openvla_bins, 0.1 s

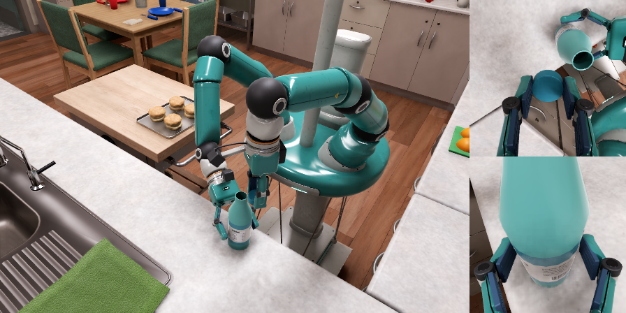R 13 188 871, 38 85 -37, -90 25 -35, 75. L 48 82 738, -3 78 62, -25 -61 76, 36. Camera 731, 3 -79 -62

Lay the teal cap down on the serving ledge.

127 127 128 128 128 128 255 136 141 126 128 128 128 71
